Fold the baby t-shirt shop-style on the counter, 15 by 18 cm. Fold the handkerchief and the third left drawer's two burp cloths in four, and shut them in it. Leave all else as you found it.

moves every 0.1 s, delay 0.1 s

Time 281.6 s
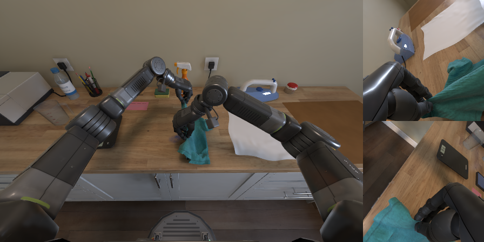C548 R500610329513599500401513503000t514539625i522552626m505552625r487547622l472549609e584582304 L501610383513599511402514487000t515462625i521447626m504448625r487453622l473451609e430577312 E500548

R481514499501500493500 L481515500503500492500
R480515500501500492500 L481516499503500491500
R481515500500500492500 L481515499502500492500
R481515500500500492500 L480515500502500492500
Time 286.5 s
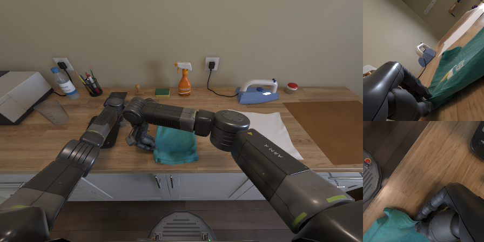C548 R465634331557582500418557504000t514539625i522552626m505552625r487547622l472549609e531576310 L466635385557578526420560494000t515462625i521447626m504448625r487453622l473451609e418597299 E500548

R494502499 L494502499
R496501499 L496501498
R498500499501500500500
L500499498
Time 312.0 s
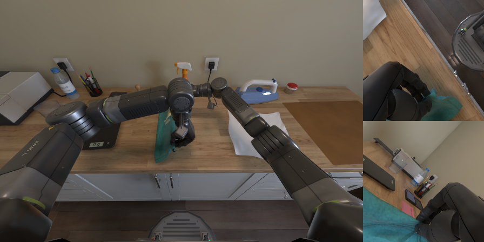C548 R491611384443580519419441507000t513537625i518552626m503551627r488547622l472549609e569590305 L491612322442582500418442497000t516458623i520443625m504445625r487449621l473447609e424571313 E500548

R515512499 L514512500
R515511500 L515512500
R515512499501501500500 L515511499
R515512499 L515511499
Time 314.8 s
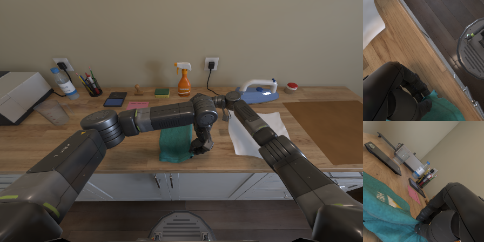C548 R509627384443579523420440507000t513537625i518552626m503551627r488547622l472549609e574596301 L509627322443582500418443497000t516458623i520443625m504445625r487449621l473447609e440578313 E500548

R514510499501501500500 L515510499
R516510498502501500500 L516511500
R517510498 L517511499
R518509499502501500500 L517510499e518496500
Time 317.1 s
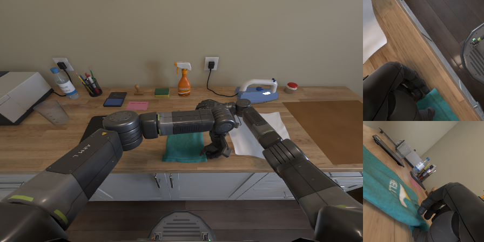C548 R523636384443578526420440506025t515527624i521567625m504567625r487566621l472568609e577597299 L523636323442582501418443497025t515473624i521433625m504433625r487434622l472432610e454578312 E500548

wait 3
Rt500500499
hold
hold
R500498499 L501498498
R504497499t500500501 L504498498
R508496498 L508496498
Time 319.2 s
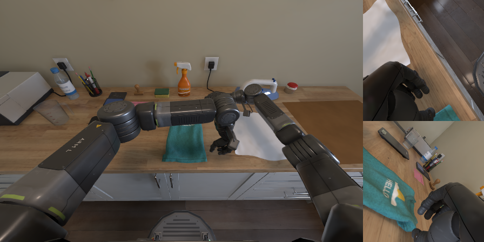C548 R533623383461590521410458512024t515527625i521566625m504566625r487567621l473569609e590588298 L533623321461592500408461496025t515473624i521434625m504433625r487433622l472431609e451570315 E500548

R498493498499500496500 L498494499500500496500
R498495498499500497500 L499496499500500497500
hold
hold
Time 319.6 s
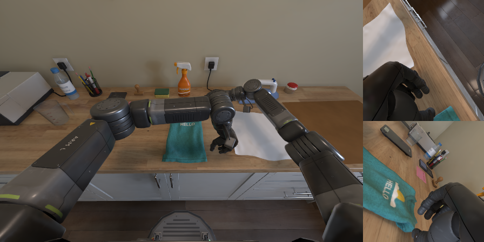C548 R533621382466592520408463513024t515527625i521566625m504566625r487567621l473569609e590587299 L533621321466594500406466497025t515473624i521434625m504433625r487433622l472431609e449569315 E500548

hold
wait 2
R498499499
hold
hold
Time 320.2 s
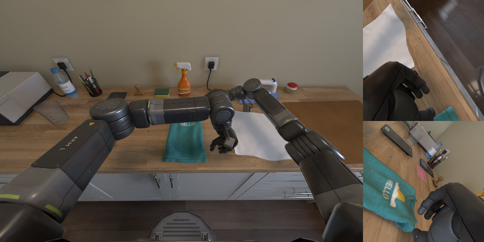C548 R533621382466592520408463512024t515527625i521566625m504566625r487567621l473569609e590587299 L533621321466594500406466496025t515473624i521434625m504433625r487433622l472431609e449569315 E500548

hold
R500497497499502499500t500495500i500505501m500505500r500505500l500505500 L493496499500498499500t500506500i500494500m500494500r500494500l500494500
R501496496498504498500t500494500i500506501m500506500r500506500l500506500 L486494500500497497500
R503495493496506497500i500505500 L476491502501495495500
R504494491495507496500 L470490502501493493500
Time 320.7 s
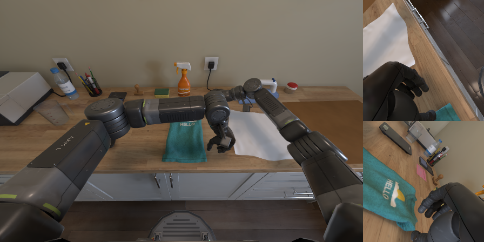C548 R533621382468593519408465516034t515523625i521571626m504571625r487572622l473574609e591587298 L529620321468595499405468494035t515478624i521429625m504428625r487428622l472426610e446569315 E500548

R505493488494508495500 L464489503501491492500
R505493487493509495500 L461490505500490491500
R504493485493510495500 L459491506501490491500
R502494485493510494500 L458494506501489491500e448503486
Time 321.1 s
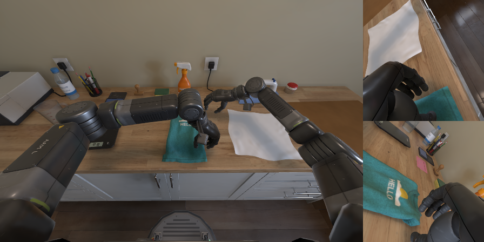C548 R536618376478597513409474532036t515522625i521572625m504572625r487573622l473575609e599584294 L514616323481598497404481480036t515479624i521428625m504428625r487427622l472425609e422572313 E500548

R501496483493510494500 L459496507501488493500
R500497483494511495500 L461498507501487495500
R499498481495511496500 L463499508502486497500
R498499480496512496500e514491491 L463500509502486497500
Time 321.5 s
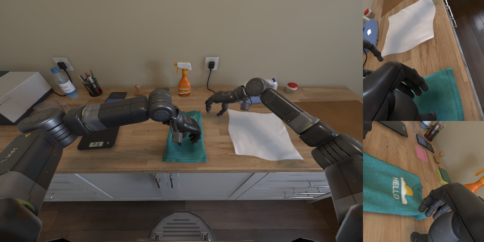C548 R537617370486599508413484547036t515522625i521572625m504572625r487573622l473575609e605581291 L499615327490599497408490462036t515479624i521428625m504428625r487427622l472425609e405572306 E500548

R498499479496512496500 L463500510502486497500
R498498478497513495500 L462500510502486497500
R497498477497513496500 L464500511502486497500
R497499476497512496500 L465501512502486497500
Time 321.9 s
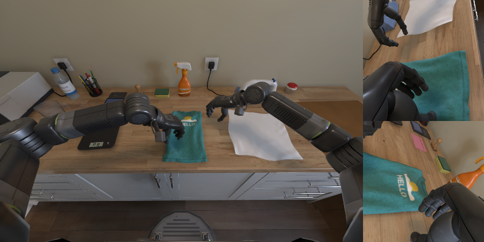C548 R537618362493600505421491560036t515522625i521572625m504572625r487573622l473575609e609579288 L486615331495600498416494447036t515479624i521428625m504428625r487427622l472425609e394573299 E500548

R497499476496511496500 L467501512501487497500
R497499478497510496500 L470501510501488498500
R498499482497508497500 L477501508501491498500
R498499486498506498500 L484501506502493499500
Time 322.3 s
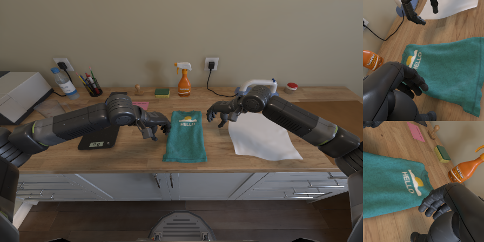C548 R536618353499600501431498573036t515522625i521572625m504572625r487573622l473575609e613578285 L473616336499600499427499432036t515479624i521428625m504428625r487427622l472425609e383573290 E500548

R498499492 L492500503
hold
L500499500500500500500
R500499499500500500500
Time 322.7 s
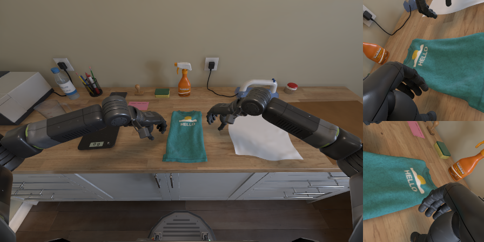C548 R536618351500600500433500575036t515522625i521572625m504572625r487573622l473575609e613578284 L471617337500600500429500429036t515479624i521428625m504428625r487427622l472425609e382573288 E500548

hold
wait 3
R501499499
L501499499
hold
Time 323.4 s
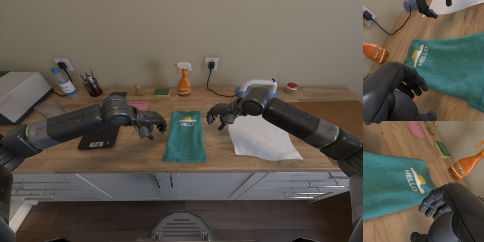C548 R536618351500600500433500575036t515522625i521572625m504572625r487573622l473575609e613578284 L471617337500600500429500429036t515479624i521428625m504428625r487427622l472425609e382573289 E500548

hold
hold
R497499495500498500500t500501500i500498500m500498500r500498500l500499500 L500499502500502500500t500497500i500501500r500501500l500502500
R494499491500496500500 L500499506500504500500t501491499i500504500m500502500
R490500485500493500500 L501499511500507500500t500497500i500501500m500501500l500501500
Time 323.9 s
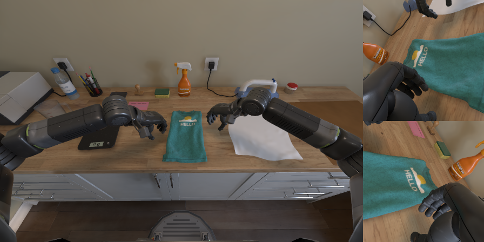C548 R535618350500600500432500573035t515522625i521571625m504571625r487572621l473574609e613578284 L471617338500600500428500431035t515477624i521428625m504428625r487428622l472426609e382573289 E500548

R486500481500490500500l500499500 L502500515500509499500t500501500m500501500
R482500478500488500500 L504500519500511499500
R479500477500487500500 L504501522500512500500e510496512
R477501478499486500500 L505501523500512500500
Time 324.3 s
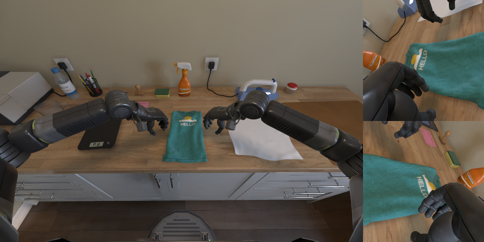C548 R530618343500600501423500564033t515522625i521570625m504571625r487571621l473573609e613579284 L472617345500600500420500441033t515476624i521429625m504429625r487428622l472427609e386572293 E500548

R476501478499486500500 L506502524501512500500t500501500
R476501480500486500500 L507503524501512500500
R474501481500486500500 L507503525500513500500
R472501483500486500500 L507504526500513500500
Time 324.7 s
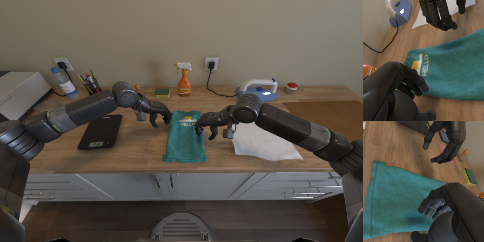C548 R520619335500600500412500547033t515522625i521570625m504571625r487571621l472573609e609580288 L475618355500600500411500455034t515477624i521429625m504429625r487428622l472427609e393573299 E500548

R470502484500487500500 L508504527500512500500
R468504484500487500500e480505516 L510504529501511500500
R466505485500488500500e478506516 L512505529501510500500
R465507486500488500500e475507516 L513506529501510500500
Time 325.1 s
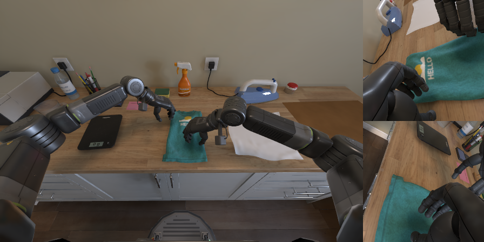C548 R508620329500600500405500530033t515522625i521570625m504571625r487571621l472573609e601583294 L479620366500600499404500470034t515477624i521429625m504429625r487428622l472427609e405574306 E500548

R466509487500488500500e473508515 L514507529501509500500
R469511489500487501500 L513509528501510500500
R472513490500487501500 L512512525501510500500
R479517493500490500500 L509516519500509500500
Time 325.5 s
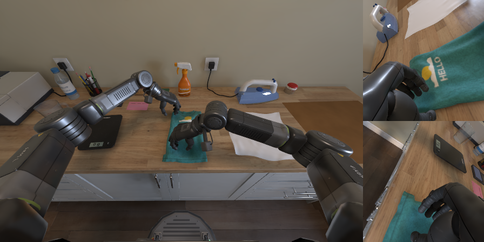C548 R494625324500600500401500513033t515522625i521570625m504571625r487571621l472573609e590586299 L484624378500600499401500484034t515477624i521429625m504429625r487428622l472427609e423574312 E500548

R487518495500493500500 L506518512500506500500
R494517497 L503517505
R497514497 L501513501
R498509498 L500507499
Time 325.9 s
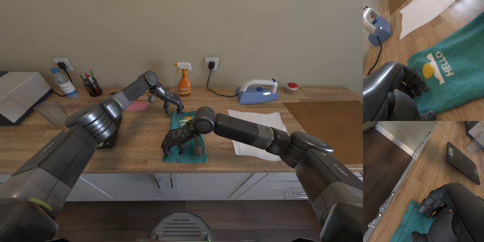C548 R489632322500600499400500504033t515522625i521570625m504571625r487571621l472573609e586590299 L487631383501600499400500491034t515477624i521429625m504429625r487428622l472427609e433575313 E500548

R499503499 L499502499
hold
hold
hold
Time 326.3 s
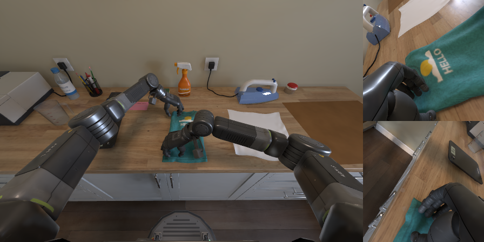C548 R489634322500600500400500504033t515522625i521570625m504571625r487571621l472573609e586590299 L487633383500600499400500491034t515477624i521429625m504429625r487428622l472427609e434575314 E500548

hold
R501500499 L500500498
R502504499 L500505498
R504508499 L501510498
R505510499 L502512499
R505510499 L502512499
